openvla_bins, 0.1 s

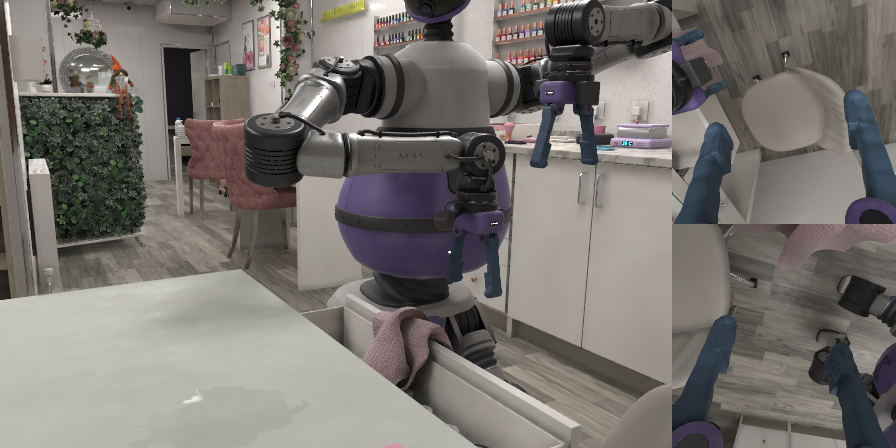R 227 94 979, 1 98 19, -46 -17 87, 82. L 372 -106 962, 0 98 19, 89 -9 45, 100. Camera 1072, 0 -98 -19

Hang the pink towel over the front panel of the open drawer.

128 115 126 129 128 129 235 128 128 128 128 128 128 255
